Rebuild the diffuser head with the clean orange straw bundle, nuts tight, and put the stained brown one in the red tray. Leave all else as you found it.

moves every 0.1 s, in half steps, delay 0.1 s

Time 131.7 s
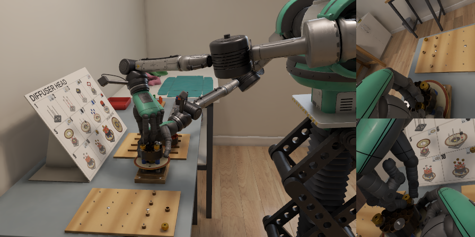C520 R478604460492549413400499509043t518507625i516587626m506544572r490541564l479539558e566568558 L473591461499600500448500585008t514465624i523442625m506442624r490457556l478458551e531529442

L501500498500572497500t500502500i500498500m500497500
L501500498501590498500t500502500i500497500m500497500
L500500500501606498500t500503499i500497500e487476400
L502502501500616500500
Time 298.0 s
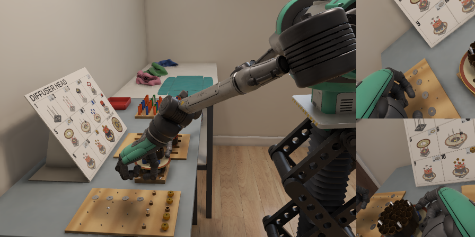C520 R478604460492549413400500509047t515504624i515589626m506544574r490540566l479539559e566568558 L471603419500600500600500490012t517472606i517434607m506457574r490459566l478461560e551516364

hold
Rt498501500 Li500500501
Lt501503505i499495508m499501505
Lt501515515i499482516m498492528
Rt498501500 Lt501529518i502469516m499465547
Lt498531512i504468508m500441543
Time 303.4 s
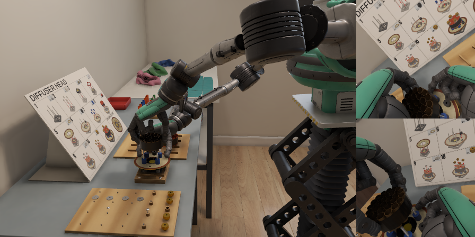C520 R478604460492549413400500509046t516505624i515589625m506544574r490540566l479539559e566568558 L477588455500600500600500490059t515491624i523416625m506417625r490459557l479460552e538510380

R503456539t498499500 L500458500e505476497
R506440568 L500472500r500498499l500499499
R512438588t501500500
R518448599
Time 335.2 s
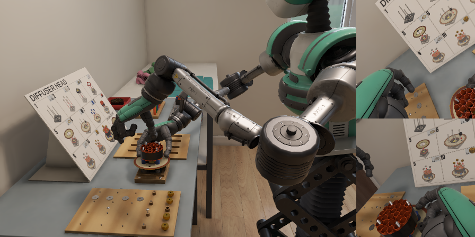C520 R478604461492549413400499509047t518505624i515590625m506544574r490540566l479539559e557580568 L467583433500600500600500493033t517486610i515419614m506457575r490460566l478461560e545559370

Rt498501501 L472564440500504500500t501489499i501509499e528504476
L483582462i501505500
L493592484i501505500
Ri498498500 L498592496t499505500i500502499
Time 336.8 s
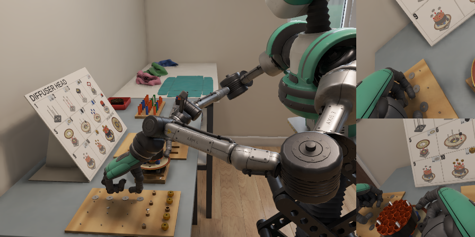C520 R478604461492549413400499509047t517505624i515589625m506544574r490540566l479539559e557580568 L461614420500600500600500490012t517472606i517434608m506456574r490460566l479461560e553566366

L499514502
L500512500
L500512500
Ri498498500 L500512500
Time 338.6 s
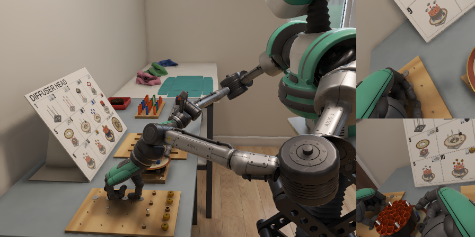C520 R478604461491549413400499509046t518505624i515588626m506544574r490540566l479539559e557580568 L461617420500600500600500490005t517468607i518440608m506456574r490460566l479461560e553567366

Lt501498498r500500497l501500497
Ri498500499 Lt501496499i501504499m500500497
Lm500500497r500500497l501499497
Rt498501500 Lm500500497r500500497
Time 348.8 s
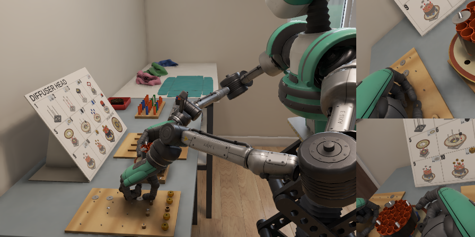C520 R478604461492549413400499509047t518505624i515589625m506544574r490540566l479539559e557580568 L471617419500600500599500490005t518468607i519440608m506457568r490460560l479460555e560564360

L499478502
L499476502
L500464503i500503498r500499500
L500446506
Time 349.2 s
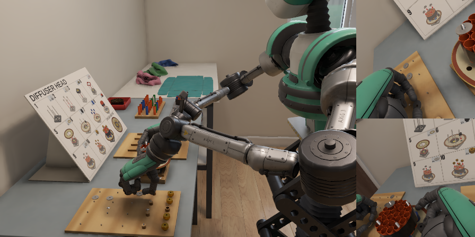C520 R478604461491549413400499509046t518505624i515588626m506544574r490540566l479539559e557580568 L471613419500600500599500490005t518468607i519440608m506456567r490459560l479460554e559563360

Rt499501499i499499499 L501424508
L503412515501504498500m500500501
L511412533501518498500
Ri498499499 L519422552498536499500
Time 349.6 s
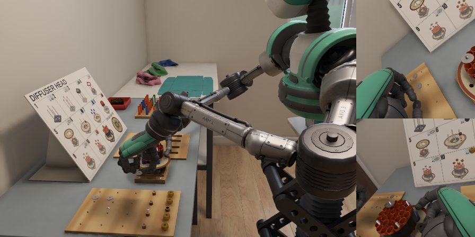C520 R478604461491549413400499509046t518505624i515589625m506544574r490540566l479539559e557580568 L472597422500600500599500488005t518468607i518440608m506456568r490459560l479460554e558559360

L525448573500558500500
Rt498501501 L529472587500572500500
L529490590501574498500
Rt499501501 L528498581501568498500
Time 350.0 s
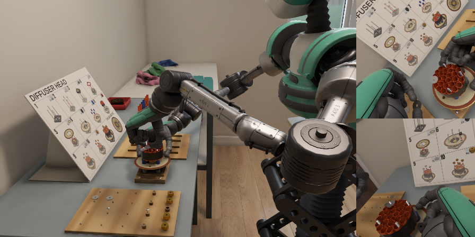C520 R478604461492549413400499509046t518505624i515589625m506544574r490540566l479539559e557580568 L478587440500600499582499443005t518468607i518440608m506456568r490459560l479460554e551559364

L521510559503552500500e479508522
Ri498499501 L513518537502532501500
L506514515500514500500
L502508507l500500501
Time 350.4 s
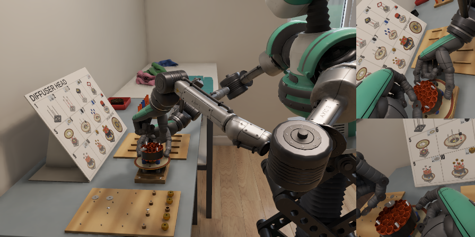C520 R478604461492549413400499509046t519505625i515589626m506544574r490540566l479539559e557580568 L481590449500600499564499423005t518468607i518440608m506456568r490459560l479460554e548561367

hold
Rt498500500
hold
L500508497
L500516497
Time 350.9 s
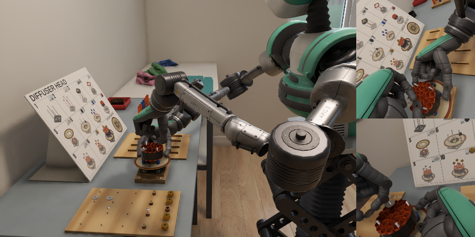C520 R478604461491549413400499509046t518505625i515589626m506544574r490540566l479539559e557580568 L481590449500600500564500423005t518468607i518440608m506456568r490458560l478460555e548561368

L500520500
L500520500
Ri498500499 L499516502
Rt497499499 L498512499
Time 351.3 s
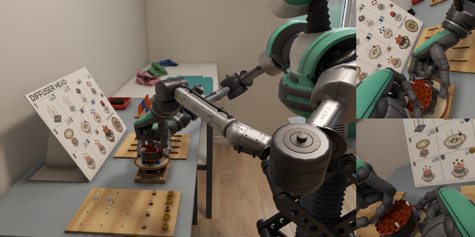C520 R478604461491549413400499509046t518505625i515588626m506544574r490540566l479539559e557580568 L481594449501600500564499423005t518468607i518440608m506456568r490458560l478460555e549562367

L498510499
L498510499
hold
hold
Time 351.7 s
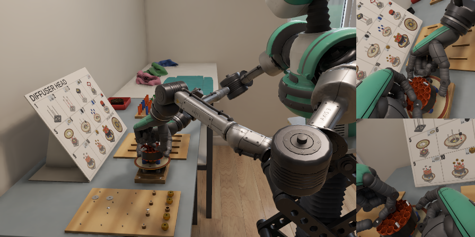C520 R478604461492549413400499509046t518505624i515589625m506544574r490540566l479539559e557580568 L481596449500600500564499423005t518468607i518440608m506456568r490458560l478460555e549563367

Rt498500500
hold
L500500500t499499499i500502499
Lt500499500i500501500
Ri498500500 Lt500501500i500499500
Rt499500501
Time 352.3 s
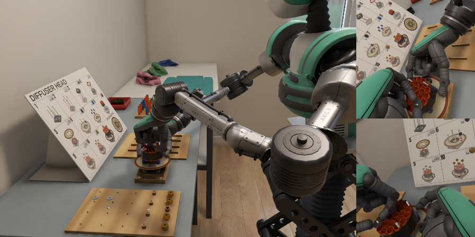C520 R478604461492549413400499509046t518505624i515589625m506544574r490540566l479539559e557580568 L481596449500600500564499423005t517468607i518440608m506456568r490458560l478460555e549563367

Lt500503500i499497500
Lt500505500i499494500m500500502r500500502l500500502
Lt500504500m500501504r500502503l500501503
Ri498500500 Lt500502500r500502503
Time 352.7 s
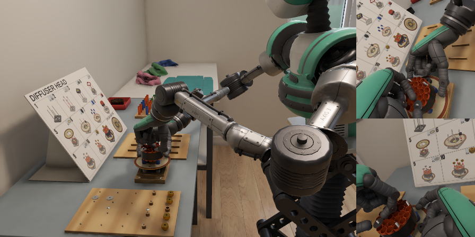C520 R478604461492549413400499509046t518505625i515589625m506544574r490540566l479539559e557580568 L481596449500600500564499423011t518472607i518436608m506456569r490459561l478460556e549563367

Lm500500504r500501503l501501503
hold
Lr500500502
Lm500500501r500500502
Rt498499499
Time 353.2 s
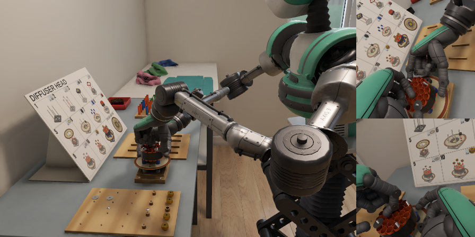C520 R478604461492549413400499509046t518505625i515589625m506544574r490540566l479539559e557580568 L481596449500600500564499423013t518473607i517433608m506456574r490460566l479461560e549563367

L500496500
L500472500
L494448495500498500500
L469450474500480500500
L445468451500460500500
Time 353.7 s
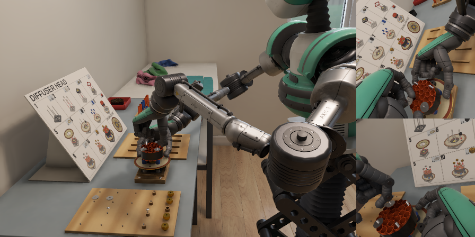C520 R478604461492549413400499509046t518505624i515589625m506544574r490540566l479539559e557580568 L479588447500600500568500426013t518473607i517433608m506457574r490460566l479461560e548560367

L428486434500446500500
Ri499500500 L422498429500442500500
L420508427500442500500
Rt498499500 L422516429499442502500
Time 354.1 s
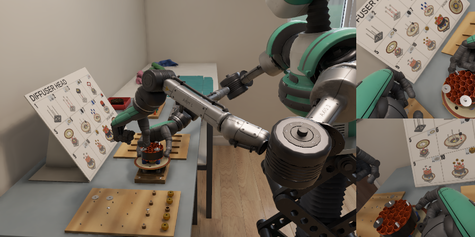C520 R478604461491549413400499509046t518505624i515589625m506544574r490540566l479539559e557580568 L464587432501600501591499458013t518473607i517433608m506457574r490460566l479461560e547559368

L428534434499446502500
Ri498501500 L440556444499454502500e491510514
Rt498500501 L462582465499472502500e499518510
L483594483499488502500e505524507
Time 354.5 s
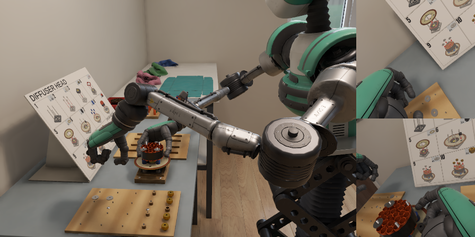C520 R478604461491549413400499509046t518505624i515589626m506544574r490540566l479539559e557580568 L451597421500600501599500489013t518473607i517433608m506457574r490460566l479461560e545561370

L497588497
L500566500
L500538500
hold
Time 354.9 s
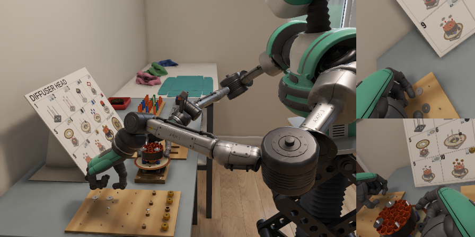C520 R478604461492549413400499509046t518505625i515589626m506544574r490540566l479539559e557580569 L451611420500600500599500490013t518473607i517433608m506457574r490460566l479461560e547566371

L500502500
Rt497498499
L500502500
L499512502
L497522503
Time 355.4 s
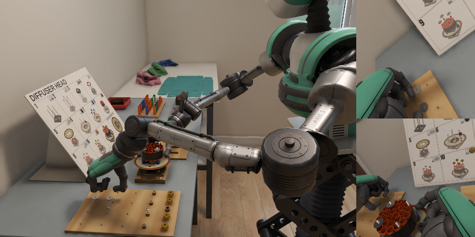C520 R478604461492549413400499509046t518505624i515589626m506544574r490540566l479539559e557580568 L451612420500600500599500490013t518473607i517433608m506457574r490460566l479461560e547566371

L499522502
Ri497501499 L499516502
L500512500
L500512500
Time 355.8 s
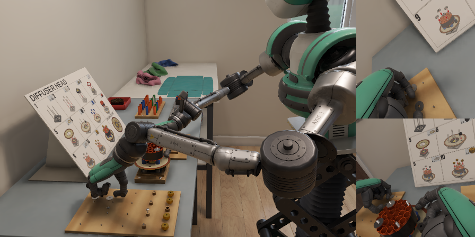C520 R478604461492549413400499509047t517505624i515589625m506544574r490540566l479539559e557580568 L451616421500600500599500490013t518473607i517433608m506457574r490460566l479461560e547567372

L500512500
L499510502
Ri498500500 L499508502
Rt498499500
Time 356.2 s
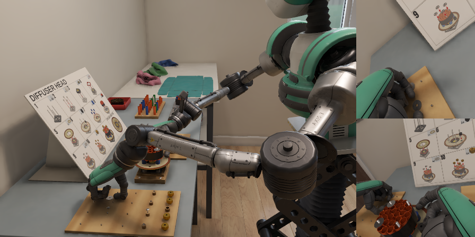C520 R478604461492549413400499509047t517505624i515589625m506544574r490540566l479539559e557580568 L451618421500600500599500490012t518473606i517434607m506457574r490460566l479461560e547568372

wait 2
L500502500
L500500500t500497500i500502501
Ri499499500 Lt500495500i500504501
Rt499500500 Li501505500
Li501505500
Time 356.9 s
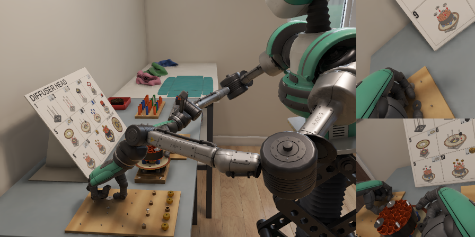C520 R478604461492549413400499509047t517504624i515589625m506544574r490540566l479539559e557580568 L451617421500600500599500490008t517469606i518436608m506457574r490460566l479461560e547568372

Lt500498500i501505500
Rt498501500 Li500505500
Lt500502499i500501499
Lt500499498i500502498m500500498r500499498l500500498
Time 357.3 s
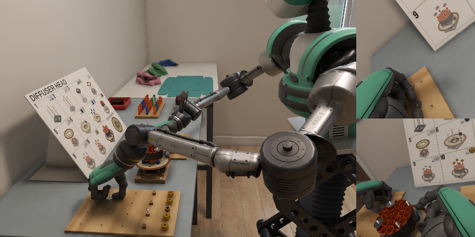C520 R478604461492549413400499509047t518504624i515589625m506544574r490540566l479539559e557580568 L451617421500600500599500490005t517468607i518440608m506457574r490460566l479461560e547568372

Lt501498498m500500497r500500497
Lt501496499i501504499m500500497l500500497
Lm500500497r500500497
Lt500497499m500500497r500500497l501500498
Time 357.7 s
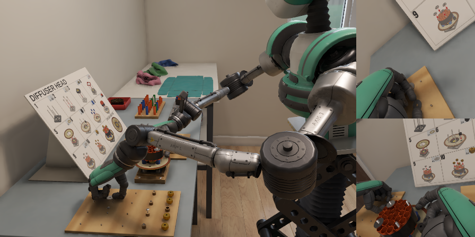C520 R478604461492549413400499509047t518504624i515589625m506544574r490540566l479539559e557580568 L451618421500600500599500490005t518468606i518440607m506456571r491460564l479461558e547568372

Rt498502500 Lm500500497l501499498
L500500500m500500497r500500497l501499498
L500494500
L499486502m500500497r499499498l500500498
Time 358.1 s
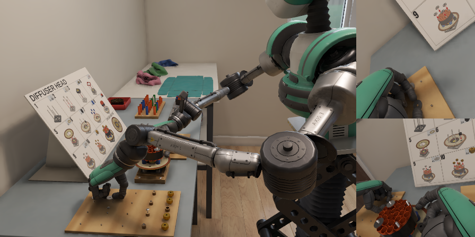C520 R478604461492549413400499509047t518505624i515589625m506544574r490540566l479539559e557580568 L451617421500600500599500490005t518468607i519440608m506456567r491460560l479460555e547568372

L499478502
Ri498499500 L500474503
L502462504m500499499r500499499l500499499
L502446507
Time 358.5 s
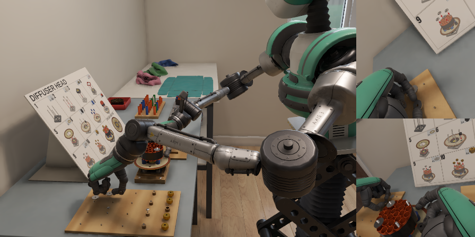C520 R478604461492549413400499509047t518505624i515589625m506544574r490540566l479539559e557580568 L451613421500600500599500490005t518468607i519440608m506456565r490459559l479460553e546566372

L505424512
L510410519
L518412534498508499500e484470500
L529426553498516499500
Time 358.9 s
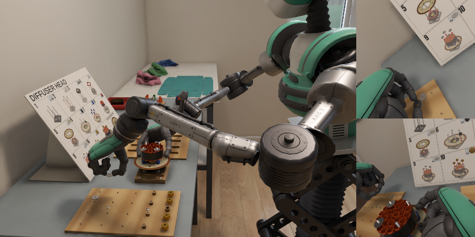C520 R478604461492549413400499509046t518505624i515589625m506544574r490540566l479539559e557580568 L453597424500600500599500489005t518468607i519440608m506455564r490459558l479459553e544561371

L540450570501522498500
L547472584501528498500
L550490589500532500500
L550498589500532500500
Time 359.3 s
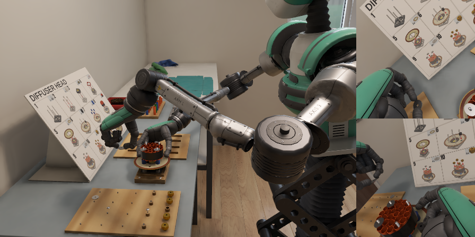C520 R478604461492549413400499509046t518505624i515589625m506544574r490540566l479539559e557580568 L461587440500600500596500472005t518468607i519440608m506455564r490459558l479459553e541561374

Ri498498500 L548502585501532498500
Rt498501501 L542502577501528498500
L530510557500520500500
L520516535500514500500
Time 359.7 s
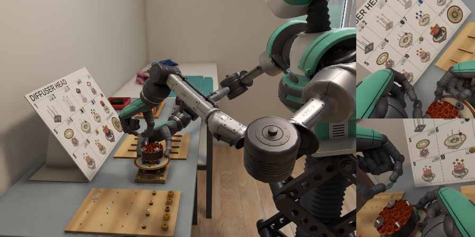C520 R478604461492549413400499509046t518505624i515589625m506544574r490540566l479539559e557580568 L470587455500600500589500454005t518468607i519440608m506455564r490459558l479459553e539563378

Rt498501500 L510514516
L502506504
hold
hold
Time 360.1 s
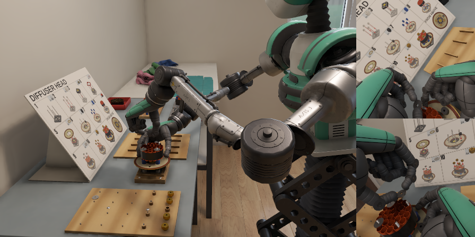C520 R478604461492549413400499509046t518505625i515589626m506544574r490540566l479539559e557580568 L472590460500600500586500449005t518468607i519440608m506455564r490459558l479459553e539564379

Rt498500499i498498499 L495508496
L494516495
L495520496
L497520500
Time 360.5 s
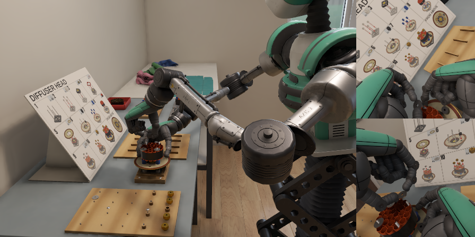C520 R478604461492549413400499509047t518504624i515589625m506544574r490540566l479539559e557580568 L472592459500600500586500449005t518468607i519440608m506455564r490459558l479459553e539565379

L499516502
L500512500
Ri498499500 L500510500
Ri498499501 L500510500e501496496
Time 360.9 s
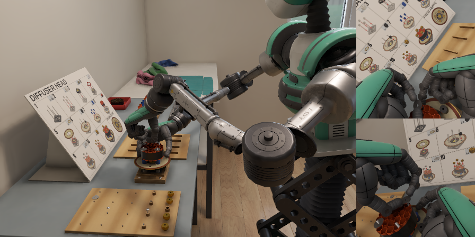C520 R478604461492549413400499509047t518504624i515589625m506544574r490540566l479539559e557580568 L471595459500600500586500449005t518468607i519440608m506455564r490459558l479459553e540566379

L500508500
Lt499498498r500499499
Lt499499499i500502499m500500501r500499500
Rt499501501 Lm500501502r500500501l500501501
